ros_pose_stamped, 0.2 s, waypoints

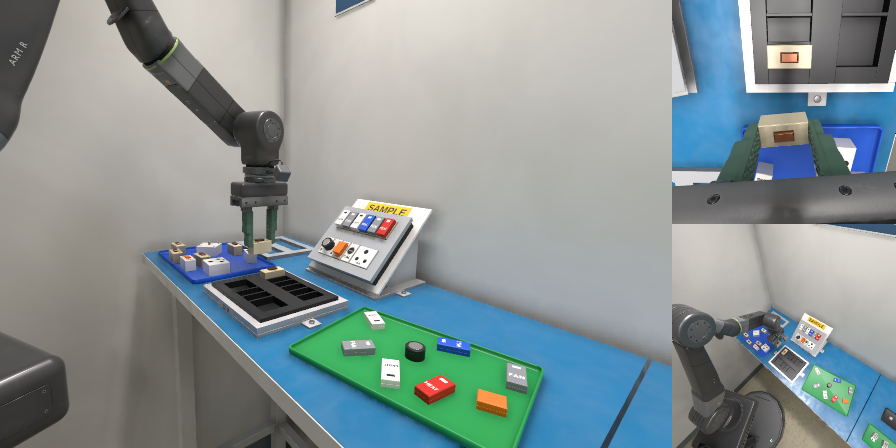R 529 -154 84, 0 1 -100, -93 36 0, 43. Camera -59 -587 248, 90 40 -17, 41 -91 4
pose: {position: {x: 0.5294, y: -0.1538, z: 0.0842}, orientation: {x: -0.567, y: 0.823, z: 0.003, w: 0.003}}
gripper: {position: 0.0430}

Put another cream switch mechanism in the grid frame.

pose: {position: {x: 0.5013, y: -0.2050, z: 0.0813}, orientation: {x: -0.545, y: 0.838, z: 0.003, w: 0.001}}
gripper: {position: 0.0331}
